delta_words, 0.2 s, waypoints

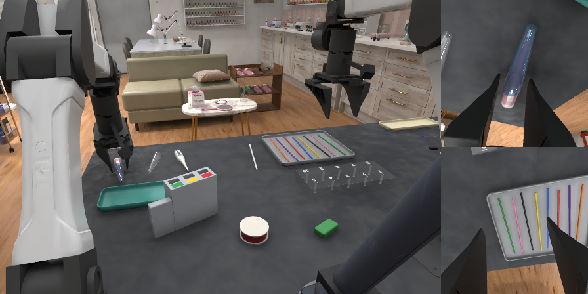R 301 239 676, -1 100 -5, -98 -2 -21, 75. L -267 350 624, -10 96 25, -92 0 -40, 34. Camera 367, -1 43 90, 100 3 0

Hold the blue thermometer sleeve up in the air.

L down 3 away 1 tipaway 0
